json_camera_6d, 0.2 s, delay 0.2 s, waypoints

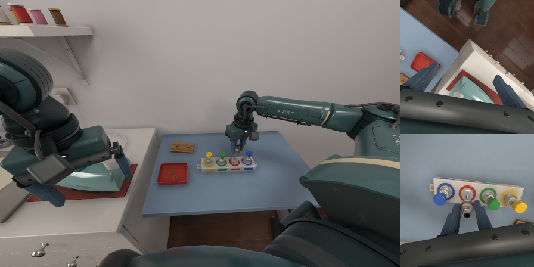R 154 63 559, 1 79 61, -93 23 -30, 28. L -215 107 275, 0 80 61, -88 29 -38, 110. Base. Camera 498, 0 -80 -61
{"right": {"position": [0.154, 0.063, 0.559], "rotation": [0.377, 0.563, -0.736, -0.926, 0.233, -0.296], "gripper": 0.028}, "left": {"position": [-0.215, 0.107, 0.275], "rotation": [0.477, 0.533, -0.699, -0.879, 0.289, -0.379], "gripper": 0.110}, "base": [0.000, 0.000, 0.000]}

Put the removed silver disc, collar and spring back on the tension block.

{"right": {"position": [0.155, 0.074, 0.565], "rotation": [0.369, 0.563, -0.739, -0.929, 0.226, -0.292], "gripper": 0.020}, "left": {"position": [-0.216, 0.106, 0.275], "rotation": [0.477, 0.533, -0.699, -0.879, 0.289, -0.379], "gripper": 0.110}, "base": [0.000, 0.000, 0.000]}
